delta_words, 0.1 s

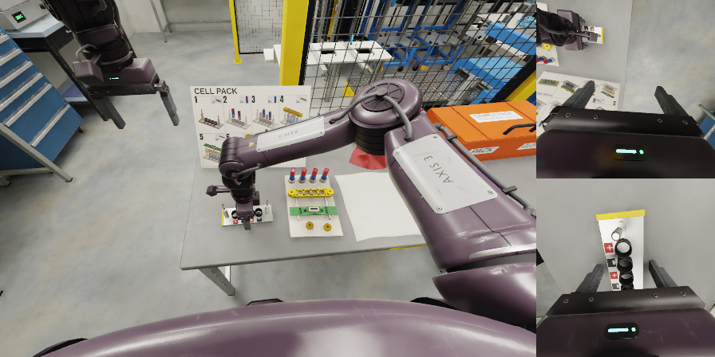R -70 608 310, 0 100 0, -10 0 99, 83. L -271 280 374, 0 100 0, -100 0 -10, 110. Base. Head -6 53. Camera 624, 0 80 60, 100 0 0

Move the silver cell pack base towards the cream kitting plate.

R right 0 open 2 L right 0 tipaway 0 B500500500
